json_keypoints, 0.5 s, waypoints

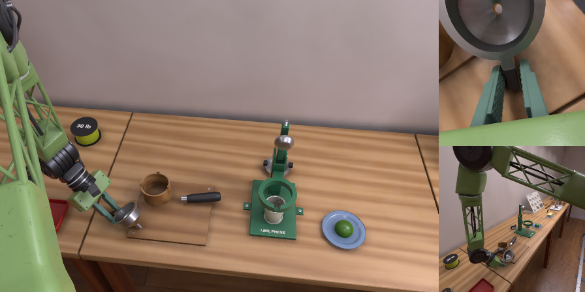R 670 70 6, -35 -53 -77, -84 55 0, 22. Base. Camera 82 -168 953, 66 -6 -75, -10 -99 -1
{"arm": {"points": [712.5, 134.2, 98.6, 687.9, 58.9, 6.0, 652.6, 82.1, 6.2]}, "base": [0.0, 0.0, 0.000]}

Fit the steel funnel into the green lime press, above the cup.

{"arm": {"points": [712.5, 134.2, 98.6, 678.7, 65.0, 6.0, 661.8, 76.0, 6.1]}}
